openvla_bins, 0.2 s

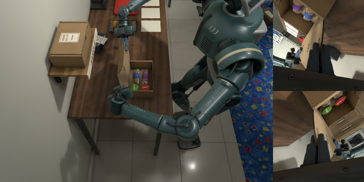R -64 -244 1258, 5 100 4, 92 -3 -39, 2. L -69 -14 1113, 6 -38 92, -92 34 20, 2. Base. Camera 1078, -2 -54 -84

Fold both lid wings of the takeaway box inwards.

134 128 125 145 151 163 0 134 125 127 110 106 92 0 128 128 128
